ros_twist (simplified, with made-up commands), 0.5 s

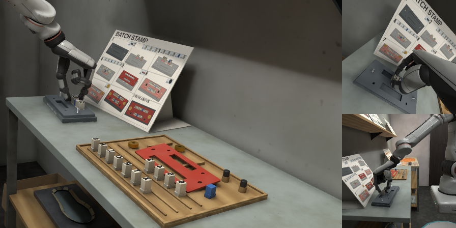R 526 170 52, 1 -1 -100, 100 -5 1, 9, tips 29 44 177, 30 90 178, 7 58 91, -14 54 83, -30 53 77. Base. Camera 15 -1037 388, 58 76 -27, 81 -58 12

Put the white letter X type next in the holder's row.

twist: {linear: {x: -0.005, y: -0.153, z: 0.084}, angular: {x: 0.00, y: 0.00, z: 0.02}}
gripper: {position: 0.008}
thumb: {thumb_x: 0.000, thumb_y: 0.000, thumb_z: 0.000}
index: {index_x: 0.000, index_y: 0.000, index_z: 0.000}
middle: {middle_x: 0.000, middle_y: 0.000, middle_z: 0.000}
ring: {ring_x: 0.000, ring_y: 0.000, ring_z: 0.000}
little: {little_x: 0.000, little_y: 0.000, little_z: 0.000}
cmd_vel: {linear: {x: 0.000, y: 0.000}, angular: {z: 0.000}}
